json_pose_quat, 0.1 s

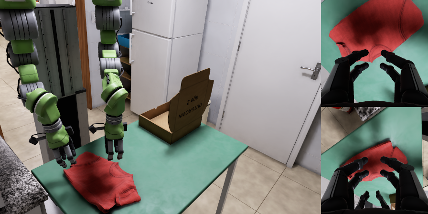R 387 -220 120, 11 19 -98, -89 46 -1, 28, tips 18 -22 146, 18 22 146, -18 22 146, -18 -22 146. L 474 -80 122, 1 -5 -100, -89 46 -3, 28, tips 18 22 147, 18 -22 147, -18 -22 147, -18 22 147. Base. Camera 1079 -525 747, -57 67 -48, 73 68 7
{"right": {"position": [0.387, -0.220, 0.120], "rotation": [0.096, -0.516, 0.849, 0.055], "gripper": 0.028, "thumb": [0.018, -0.022, 0.146], "index": [0.018, 0.022, 0.146], "middle": [-0.018, 0.022, 0.146], "ring": [-0.018, -0.022, 0.146]}, "left": {"position": [0.474, -0.080, 0.122], "rotation": [0.011, 0.519, -0.854, 0.025], "gripper": 0.028, "thumb": [0.018, 0.022, 0.147], "index": [0.018, -0.022, 0.147], "middle": [-0.018, -0.022, 0.147], "ring": [-0.018, 0.022, 0.147]}, "base": [0.000, 0.000, 0.000]}

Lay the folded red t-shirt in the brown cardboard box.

{"right": {"position": [0.391, -0.217, 0.121], "rotation": [0.090, -0.567, 0.817, 0.058], "middle": [-0.018, 0.023, 0.146], "ring": [-0.018, -0.023, 0.146]}, "left": {"position": [0.457, -0.073, 0.122], "rotation": [0.027, 0.570, -0.820, 0.034], "index": [0.018, -0.022, 0.146]}}
